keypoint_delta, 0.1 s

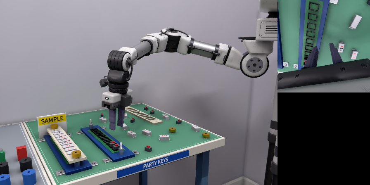R -80 311 864, -7 100 4, 56 1 83, 33. Base. Camera 1186, 0 22 98, 100 1 0

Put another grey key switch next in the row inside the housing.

R500499555517500487494500499 B500500500
